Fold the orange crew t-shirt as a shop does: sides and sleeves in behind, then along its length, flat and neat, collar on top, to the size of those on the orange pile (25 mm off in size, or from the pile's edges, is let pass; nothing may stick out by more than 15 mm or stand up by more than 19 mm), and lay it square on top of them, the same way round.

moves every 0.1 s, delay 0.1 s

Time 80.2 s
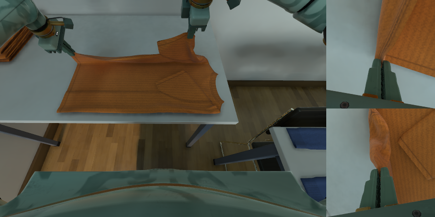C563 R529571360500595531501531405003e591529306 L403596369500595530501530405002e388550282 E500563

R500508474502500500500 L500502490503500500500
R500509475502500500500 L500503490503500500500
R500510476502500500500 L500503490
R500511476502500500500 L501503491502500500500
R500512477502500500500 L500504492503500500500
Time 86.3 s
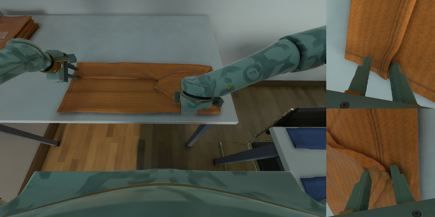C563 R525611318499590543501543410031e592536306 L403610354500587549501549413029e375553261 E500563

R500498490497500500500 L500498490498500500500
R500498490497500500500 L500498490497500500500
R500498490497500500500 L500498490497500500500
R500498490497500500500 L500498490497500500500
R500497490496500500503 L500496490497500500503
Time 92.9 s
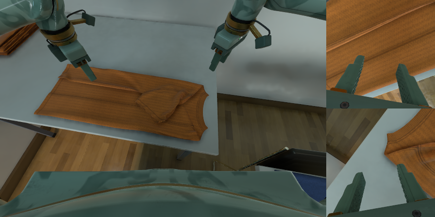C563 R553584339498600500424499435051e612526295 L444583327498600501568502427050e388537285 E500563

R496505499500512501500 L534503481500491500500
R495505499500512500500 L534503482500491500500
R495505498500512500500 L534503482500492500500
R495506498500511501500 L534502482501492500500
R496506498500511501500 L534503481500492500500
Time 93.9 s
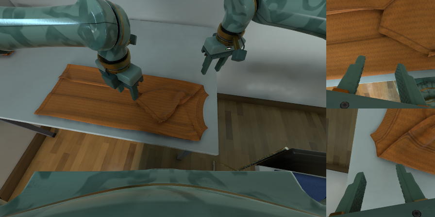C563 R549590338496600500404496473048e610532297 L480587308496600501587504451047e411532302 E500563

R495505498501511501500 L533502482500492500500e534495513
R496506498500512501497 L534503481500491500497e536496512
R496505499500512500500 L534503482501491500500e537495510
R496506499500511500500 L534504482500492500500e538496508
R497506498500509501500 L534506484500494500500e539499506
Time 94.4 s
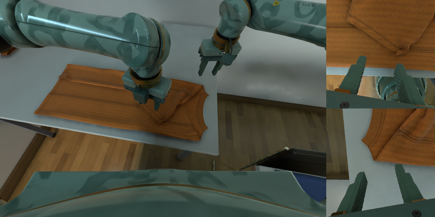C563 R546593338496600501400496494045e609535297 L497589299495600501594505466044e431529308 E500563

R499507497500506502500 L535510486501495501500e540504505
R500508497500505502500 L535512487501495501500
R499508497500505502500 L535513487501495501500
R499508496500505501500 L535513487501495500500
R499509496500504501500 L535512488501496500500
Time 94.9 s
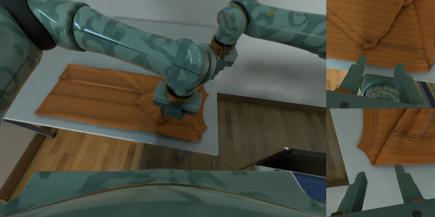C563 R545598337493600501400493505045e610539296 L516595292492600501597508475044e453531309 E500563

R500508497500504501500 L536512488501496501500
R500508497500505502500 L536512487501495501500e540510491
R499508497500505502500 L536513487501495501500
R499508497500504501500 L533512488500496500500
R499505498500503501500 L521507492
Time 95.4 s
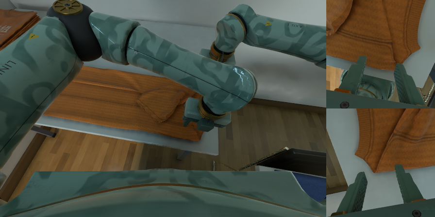C563 R545602335490600501401490513045e612543295 L534602286489599502598511484044e473535304 E500563

hold
hold
hold
R501505500500500500503 L500505500501500500500
R502511501500499500506 L500511499
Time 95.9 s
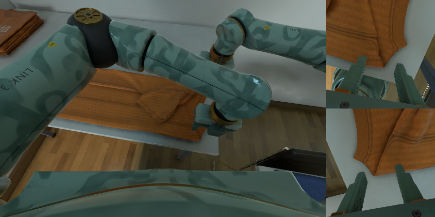C563 R545603335490599502402489515045e612544295 L538603285490600501598510485044e475536304 E500563

R503514502 L500514499
R503513502 L500514499
R502511501 L500512499
R500510500 L500510499
R499510500 L500508499
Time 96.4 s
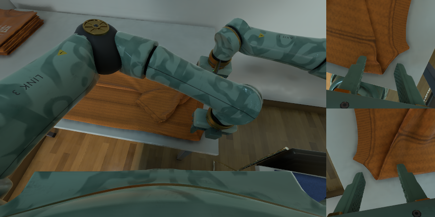C563 R546610336490599501402490514051e612547294 L538610285490599502598510485044e476540303 E500563

R500509499 L499508499
R500505499
hold
hold
L500500500
hold
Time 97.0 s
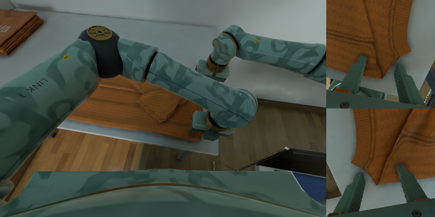C563 R546613336490599501402490515051e611548294 L538613285490599502598510485044e476542303 E500563

R500500499
R500501499 L500500499
R500502500 L500501499
R500502500 L500502499
R499502500 L499502500
R499502499 L499502500
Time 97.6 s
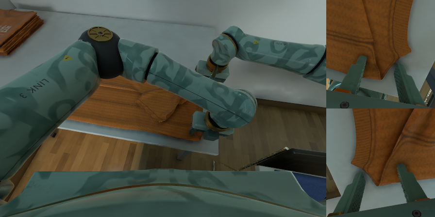C563 R546614336490599501402490515051e611549294 L538613285490599502598510485044e476543303 E500563

R500503499 L499502500
R500503499 L500502499
R500502500 L500502499
R499502500 L500502500
R499502500500500500497 L500502500
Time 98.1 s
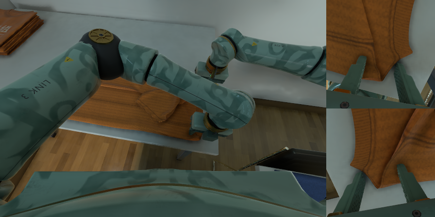C563 R546615336490599502402490515051e611549294 L537615285490599502598510485044e476543303 E500563

R500502500500500500509
R500502500
hold
hold
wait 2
R500502500500500500490 L499500500500500500490
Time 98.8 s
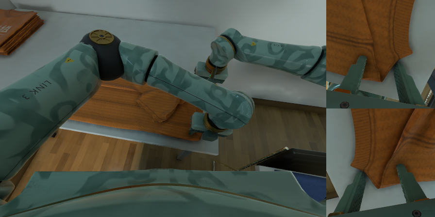C563 R546615336490599501402490514050e611549295 L538615285490599502598510485044e476544303 E500563

R500502500500500500490 L499501500
R500502499500500500497
L500501500500500500497
hold
hold
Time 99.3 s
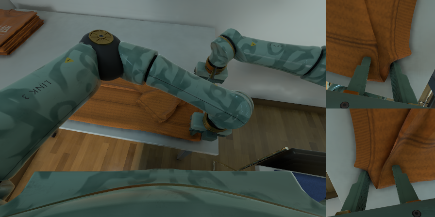C563 R546615336490600502402490514037e611549295 L537615285490599502598510485032e475544303 E500563

R500502499500501500490 L500502500500500500490
R500502499500501500490
R501502500500500500497
hold
R501502500499500500490 L500501499500500500490
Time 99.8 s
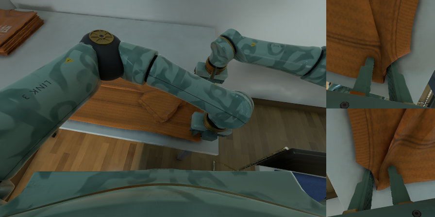C563 R546615336490599502402490515025e611550294 L537615285490599502598510485022e476544303 E500563

R501503499499500500490
R501503499500500500497 L501503500500500500497
L500502500
hold
R501502500
R501502500499500499493 L500502500500500500494
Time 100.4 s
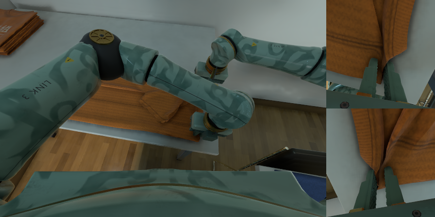C563 R546615336489599502402489514014e611550294 L537615285490599502598511485012e476543303 E500563

R501503499500500499493 L500502500500500500494
R501503499 L500502500
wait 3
R501502499
hold
hold
R501503500
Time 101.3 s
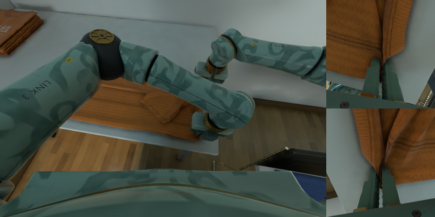C563 R546615336489599502402489514007e611549294 L538615285490599502598511485006e476543303 E500563

L500501500
hold
L500502500
hold
R501502500
hold
hold
R501503499
hold
hold
hold
hold
hold
R501502500
hold
hold
R501503499
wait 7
R501502500
hold
L499502500
R501503499
hold
hold
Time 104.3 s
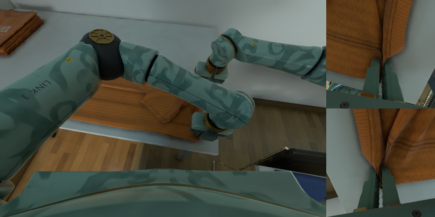C563 R546615336489599502402489514007e611549294 L538615285490599502598511485006e476543303 E500563

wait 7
R501502500
hold
R501503500
hold
hold
R494488501499501498500 L493489501499500499500
R487475502499501497500 L487476502499500498500
R482472503499501497490 L483473502499500497490
R482478502499500497500 L482478501499500498500
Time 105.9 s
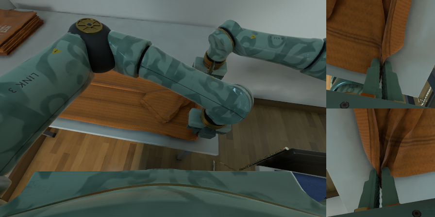C563 R542608336492600501402492516004e607545298 L533607285493600501599507485006e470538305 E500563

R483481502499500497500 L483482502499500498500
R483482503500500497500 L483483502499500498500
R483482503500500498500 L483483502499500498500
R483483502500500498500 L483483502500500498500
R483483502499500498500 L483483502500500498500e477492504
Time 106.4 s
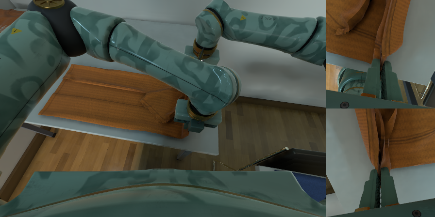C563 R533598338497600500401497516004e598540303 L524598287497600501599503485005e458531309 E500563

R483482503500500497500 L483483502499500498500
R483482503 L485485502499500498500
R484483502500500498500 L491490501
R490490501
R496496500
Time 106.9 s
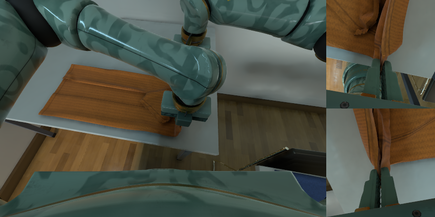C563 R525590339501600500401501516004e590534307 L518592287500600500599500484005e450528310 E500563

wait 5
L500500499
hold
hold
R501500500 L501500499
R502500501 L502500500 B500502499
R503499501 L503500501500499500500 B499504498
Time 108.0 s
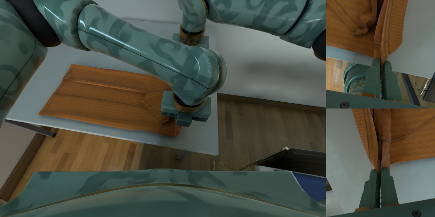C563 R525590339501600499401501515004e590534307 L519592287500600500599500484005e451528310 E500563

R503499501 L504500501 B498506497
R504499502500499500500 L506499501 B498508497
R506499503 L508499502500499500500 B498510496
R507500504500499500500 L509500504 B497512495
R508500504 L510500504500499500500 B496513494
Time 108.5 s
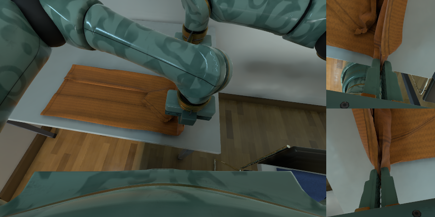C563 R527590340500600499401501514004e591534306 L522592289499600500599501486005e453528309 E500563

R509499504500499500500 L511500503500499500500 B496514494
R509499504500499500500 L511499504 B497515494
R510499505500499500500 L511500505500498499500 B497516493
R509499505500499500500 L512500505 B496517493
R509499505500498500500 L512499504 B496516493
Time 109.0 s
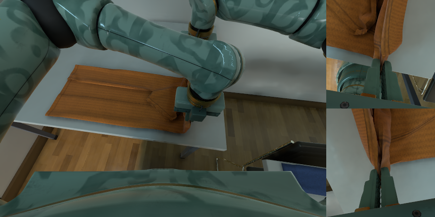C563 R532590343500600499401500512004e594533305 L527593291500600499599500488005e458529308 E500563

R509499504 L512499503501499500500e511503498 B496516493
R509500505501499500500 L511500504501498500500e510504498 B496515494
R508500505501499499500 L510500504500498500500 B497514494
R507499504500499499500 L509499503 B497512495
R507499503500499500500 L508500503 B497511495
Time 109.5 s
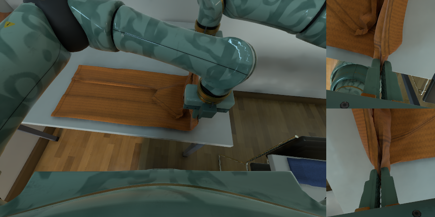C563 R536590346501600500400501510004e596533304 L533592294499600500600501491005e463530307 E500563

R506500502 L507500502500499500500 B497510496
R504499502 L506499502 B498508497
R503500502 L504499502 B499505498
B500503499
hold
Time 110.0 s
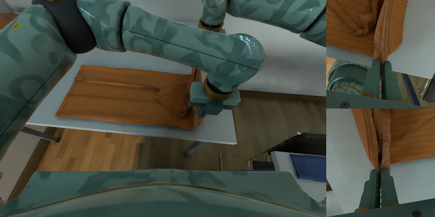C563 R539590347500600500400500509004e597533304 L536592295499600500600501492005e466530307 E500563

L500500499
hold
hold
hold
R493492500 L490488500
R487485500500499500500 L480478501
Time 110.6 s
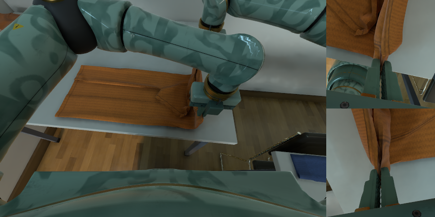C563 R539590347500600500400500509004e596532304 L536592295499600500600501491005e464529307 E500563

R482480501 L476475501
R481480501 L478478501
R480480501 L480479501
R480480501 L480480502
R480479502 L480480502
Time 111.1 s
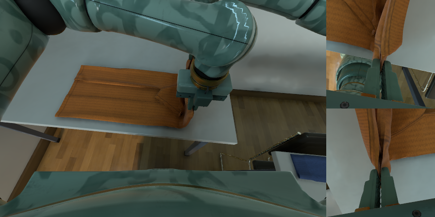C563 R529581348500600499400500508004e588526307 L525580296500600500600500491005e453519308 E500563

R480479502 L480480501e478490500
R480480501 L481480501500500500500e479490499
R480480501 L481481501
R481480501 L481481501
R481480502501500500500 L480481501
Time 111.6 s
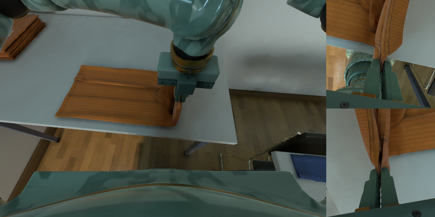C563 R519570348500600499400500508004e578520309 L515570297500600500600500491005e442513307 E500563

R481482502 L480482501
R480485502 L480485501
R480488501 L481488501
R480490501 L481490502
R481491502 L480491501
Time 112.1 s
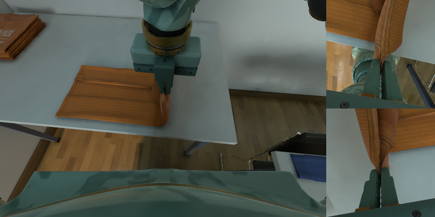C563 R509563349500600500400500508004e567515309 L505563298500600500600500491005e431508305 E500563

R481492502 L480492501e480498495
R480495501 L480495501e482502496
R480497501 L481498501
R481499502 L481500502
R481498502 L481499501
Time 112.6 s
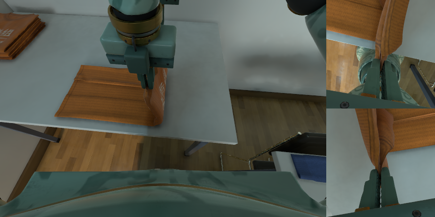C563 R499559350500600500400500508004e556514308 L494559298500600500600500491005e421508302 E500563

R480499501 L480499500
R481500501 L481499501
R488500501 L488500501
hold
hold
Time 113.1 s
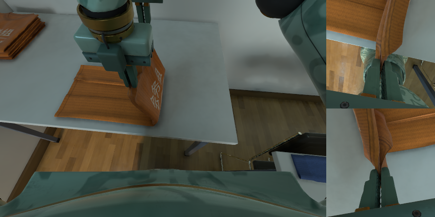C563 R490559351501600500400501508004e547514306 L486559299500600500600500491005e414508299 E500563

L501499499
hold
hold
hold
hold
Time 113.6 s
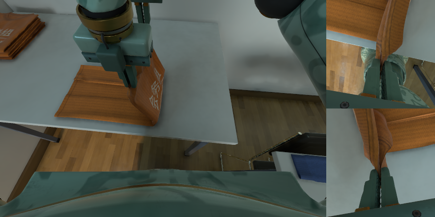C563 R490559351500600500400500508004e547514306 L486559299500600500600500491005e414508299 E500563

hold
hold
hold
hold
hold
B500503500
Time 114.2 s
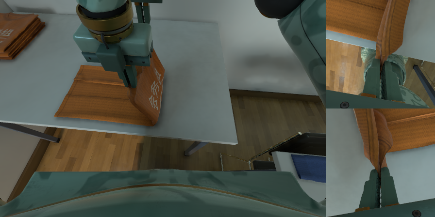C563 R490559351500600500400500508004e547514306 L486559299500600500600500491005e414508299 E500563

B501513500
B503528500
B504541500
B504548501
R499499499500500500500 B504549501
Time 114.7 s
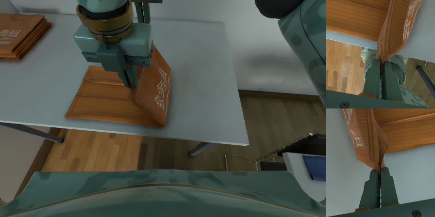C563 R491559351500600500400500508004e547514306 L486559299500600500600500491005e414508299 E500563

B504543500
B503531500
B502517500
hold
R503499499
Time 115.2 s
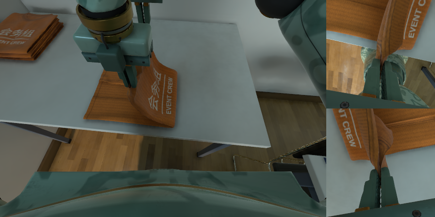C563 R491559351500600500400500508004e547514306 L486559299500600500600500491005e414508299 E500563

hold
hold
hold
hold
hold
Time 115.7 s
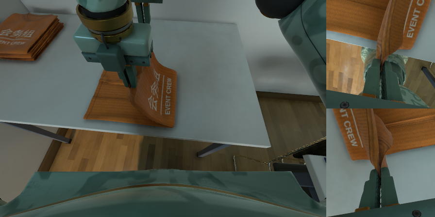C563 R491559351500600500400500508004e547514306 L486559299500600500600500491005e414508299 E500563

hold
B500501500
R501499499 L502499499
R502499499 L502499499 B500502500
R504499499 L504500499 B500503499
